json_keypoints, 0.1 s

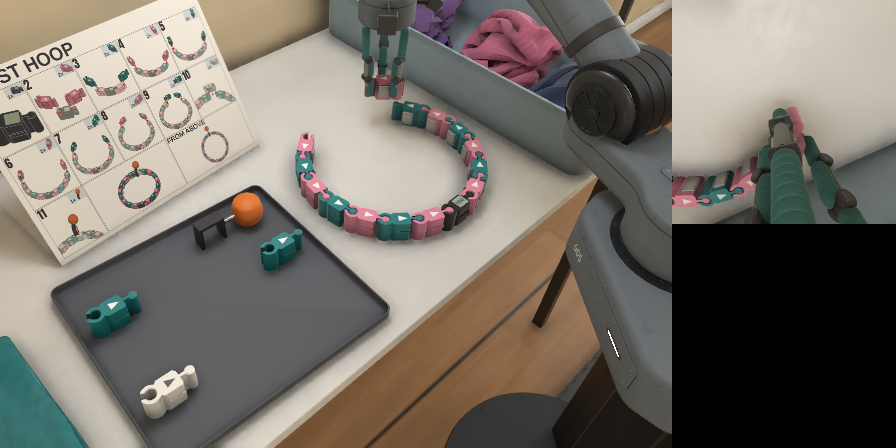R 353 -539 87, -2 1 -100, 82 -58 -3, 37. Base. Camera 493 463 766, -4 -68 -73, -100 3 3
{"arm": {"points": [355.4, -541.0, 207.1, 329.4, -522.9, 87.9, 376.1, -555.8, 86.4]}, "base": [0.0, 0.0, 0.000]}

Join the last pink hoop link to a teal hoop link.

{"arm": {"points": [352.3, -544.8, 196.1, 330.8, -531.6, 76.6, 368.4, -556.9, 75.6]}, "base": [-0.1, -0.2, 0.000]}
